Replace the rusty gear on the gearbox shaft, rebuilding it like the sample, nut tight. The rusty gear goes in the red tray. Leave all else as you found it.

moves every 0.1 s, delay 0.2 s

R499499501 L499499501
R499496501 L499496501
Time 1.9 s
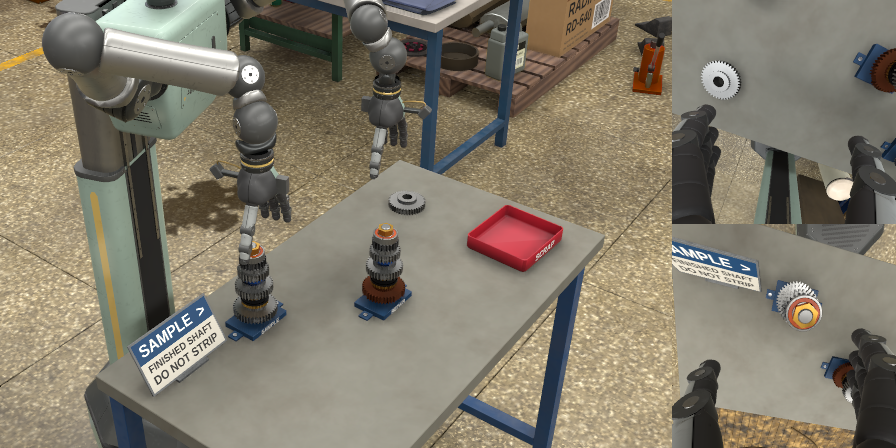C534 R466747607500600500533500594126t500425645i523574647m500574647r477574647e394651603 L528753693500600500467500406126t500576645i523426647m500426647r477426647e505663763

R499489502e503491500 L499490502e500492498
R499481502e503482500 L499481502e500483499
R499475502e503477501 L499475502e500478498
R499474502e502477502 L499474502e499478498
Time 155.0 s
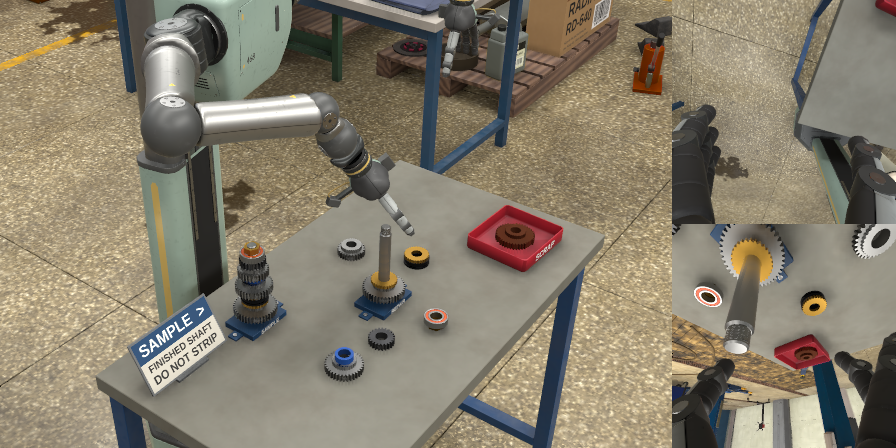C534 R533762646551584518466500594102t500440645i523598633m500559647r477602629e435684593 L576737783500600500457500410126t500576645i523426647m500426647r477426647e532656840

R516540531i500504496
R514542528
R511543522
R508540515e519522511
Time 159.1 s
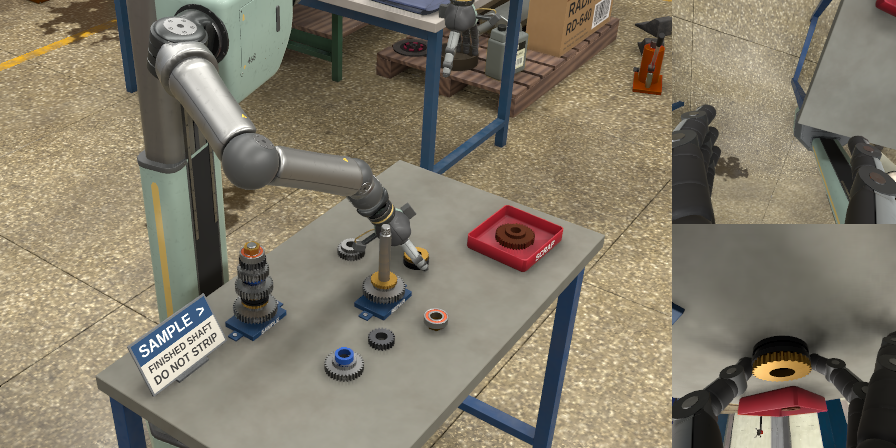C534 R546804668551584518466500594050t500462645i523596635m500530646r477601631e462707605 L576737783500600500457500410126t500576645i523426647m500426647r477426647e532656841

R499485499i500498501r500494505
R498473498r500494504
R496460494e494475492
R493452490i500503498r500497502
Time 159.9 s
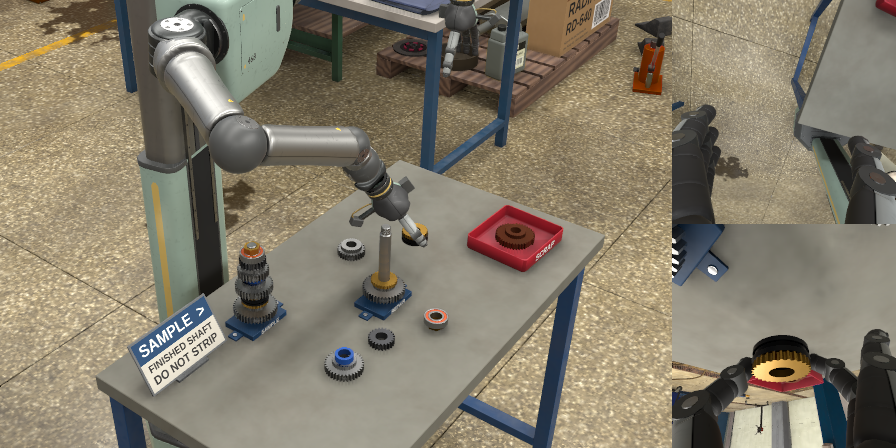C534 R543781663551584519467500594049t500463645i523585642m500530646r477588641e453692599 L576737783500600500457500410126t500576645i523426647m500426647r477426647e532656841

R482458471499500500500e467478491
R482460469e465479493
R480461467
R479465467
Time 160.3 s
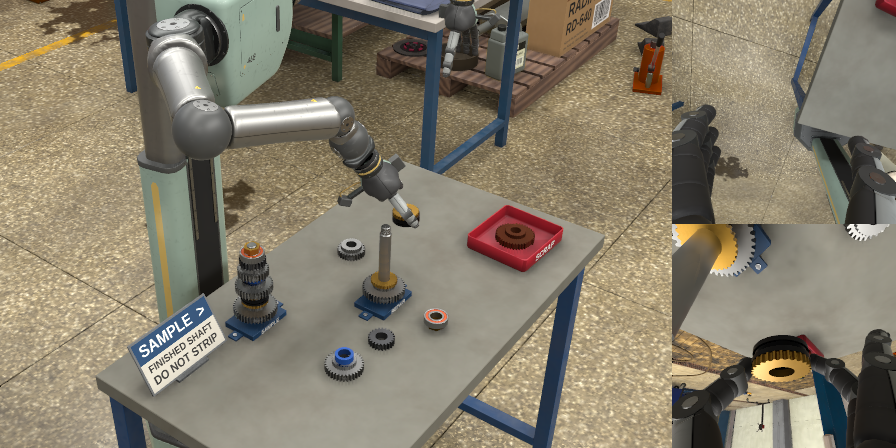C534 R536762651552584518467500594049t500463645i523586642m500530646r477584643e438683594 L576737783500600500457500410126t500576645i523426647m500426647r477426647e532656841

R480475468
R483491472
R488505481
R495511491
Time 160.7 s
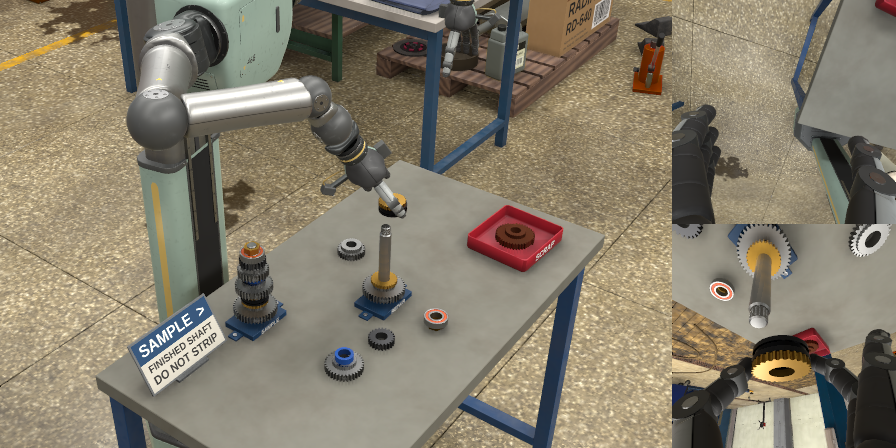C534 R528750638552584518467500594049t500463645i523586642m500530646r477584643e424681593 L576737783500600500457500410126t500576645i523426647m500426647r477426647e532656841

R499510498
hold
hold
R498498501
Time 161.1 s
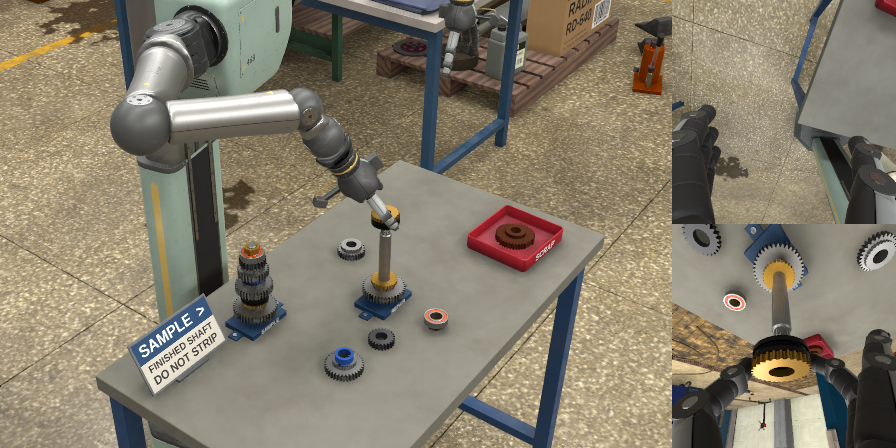C534 R526754633551584518467500594049t500463645i523586642m500530646r477584643e420683593 L576737782500600500457500410126t500576645i523426647m500426647r477426647e532656840

hold
R499500501
R501504501
R501508502
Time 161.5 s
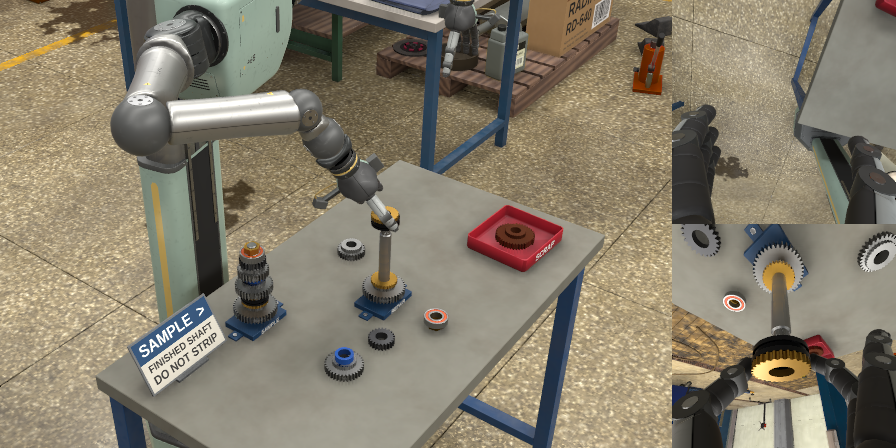C534 R525754633552584518467500594049t500463645i523586642m500530646r477584643e420683593 L576737783500600500457500410126t500576645i523426647m500426647r477426647e532656840

R500511501
R499512501
R499513501
R499515500e505503500
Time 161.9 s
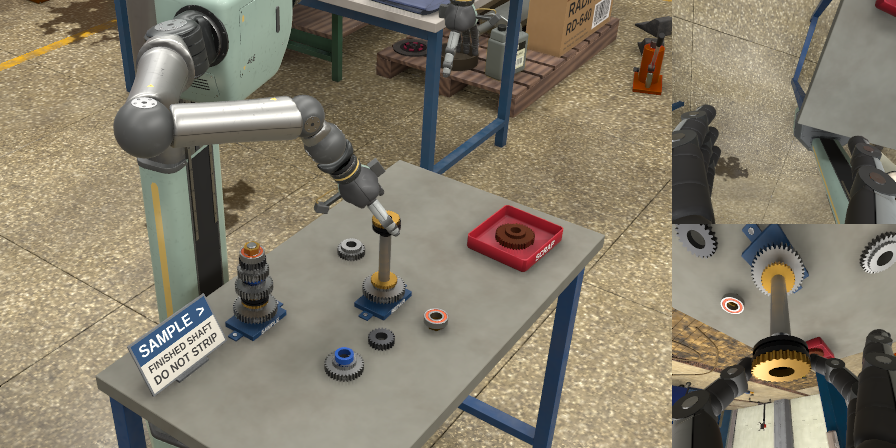C534 R526758633551584518467500594049t500463645i523586642m500530646r477584643e421684593 L576737783500600500457500410126t500576645i523426647m500426647r477426647e532656840

R498519500e505503500
R499523500
R499532500
R500535500
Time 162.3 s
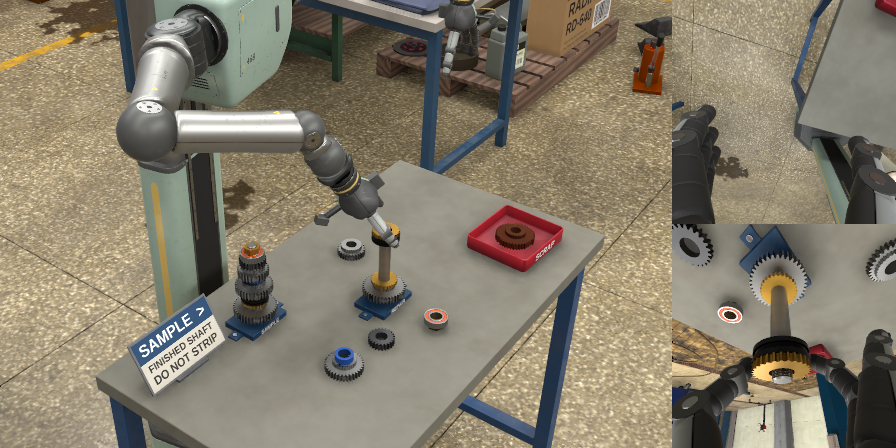C534 R526765633551584518467500594049t500463644i523586642m500530646r477584643e422686592 L576737783500600500457500410126t500576645i523426647m500426647r477426647e532656840

R499534501
R499530501
R499523500
R499515500
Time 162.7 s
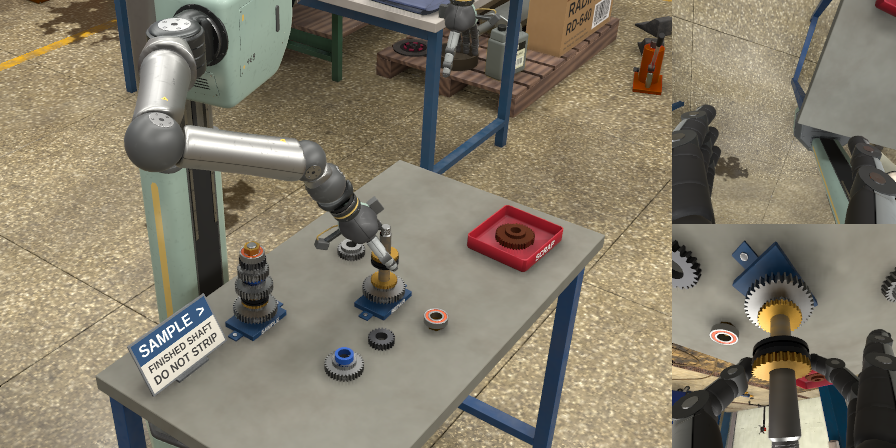C534 R526781633551584518467500594049t500463644i523586642m500530646r477584643e425691593 L576737783500600500457500410126t500576645i523426647m500426647r477426647e532656840

R500508501
R500504501
R499502500
hold
